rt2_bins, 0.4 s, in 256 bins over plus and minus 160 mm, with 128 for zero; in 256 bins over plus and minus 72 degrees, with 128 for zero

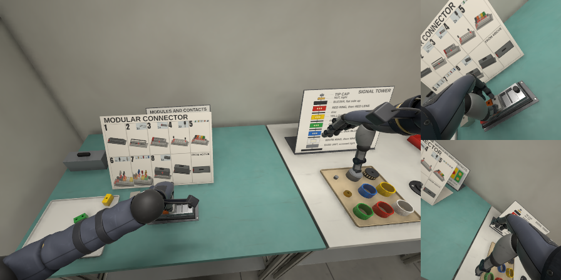R 408 -365 337, 0 0 -100, 100 0 0, 96, tips 15 -12 123, 21 106 124, 4 106 125, -13 107 122, -28 104 102. L 447 97 70, 0 0 -100, -100 3 0, 5, tips 15 -32 124, 16 -61 125, 6 -43 74, -10 -40 66, -21 -39 59. Base. Head -6 43. Camera 133 -9 654, 73 -7 -68, -10 -99 0

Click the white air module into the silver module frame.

0 128 128 128 128 128 128 0 128 128 128 128 128 128 128 128 128 128 128 128 128 128 128 128 128 120 128 127 128 241 128 128 128 128 128 128 128 128 128 128 128 128 128 128 128 128 128 128 128 128
